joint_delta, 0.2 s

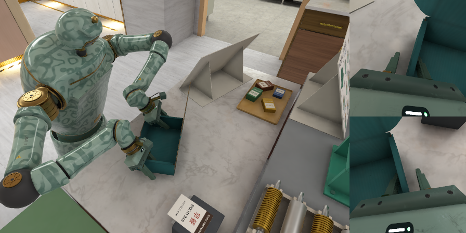R joints 116 60 -94 129 80 -95 96, 608 -252 27, 58 -7 -81, 7 -99 13, 42. L joints 134 0 -110 106 108 -109 154, 569 -3 28, 55 24 -80, 25 -96 -12, 42. Torso joints 53. Base. Camera 799 -593 702, -22 67 -71, 95 31 0

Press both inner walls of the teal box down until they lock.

R503513505518498500507500 L517497499516505498513500 T498 B500500500
